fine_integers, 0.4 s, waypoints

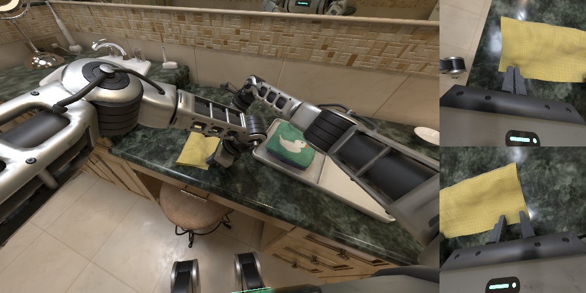R 626 -67 19, 12 53 -84, 94 -33 -8, 28. L 436 -8 18, 23 53 -82, 91 -41 0, 1. Base. Head -6 48. Camera 118 -8 439, 67 -7 -74, -10 -99 0
62565,-6740,1858,-22141,-15268,-5859,2808,43567,-785,1802,-22796,-14769,-7171,148,0,0,0,-1038,8362

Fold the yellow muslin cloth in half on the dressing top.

62573,-6753,1771,-22147,-15261,-5843,2817,43566,-687,2492,-22811,-14761,-7138,0,-1,-1,0,-1038,8360
